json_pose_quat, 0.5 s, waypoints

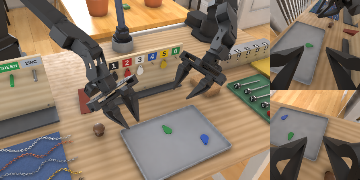R 518 -184 94, 58 27 -77, 40 -92 -1, 35. L 482 -1 108, 17 -76 -63, -96 -28 8, 49. Camera 906 -350 558, -70 32 -64, 41 91 1
{"right": {"position": [0.518, -0.184, 0.094], "rotation": [0.076, -0.920, -0.191, -0.333], "gripper": 0.035}, "left": {"position": [0.482, -0.001, 0.108], "rotation": [0.285, 0.733, -0.527, 0.322], "gripper": 0.049}}

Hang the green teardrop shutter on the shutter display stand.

{"right": {"position": [0.517, -0.184, 0.094]}, "left": {"position": [0.515, -0.062, 0.045], "rotation": [0.222, 0.734, -0.572, 0.291]}}
